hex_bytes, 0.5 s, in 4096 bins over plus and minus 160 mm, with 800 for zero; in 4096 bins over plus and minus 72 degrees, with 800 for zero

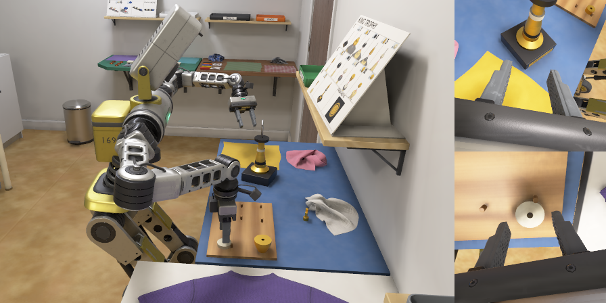R 9 697 994, 0 100 0, 13 0 -99, 55. L 98 577 1585, 23 64 -73, -95 0 -30, 47. Base. Camera 751, 1 41 91, 100 -2 0

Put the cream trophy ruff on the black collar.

80080089B80080080080E80080080080080080092C800800800
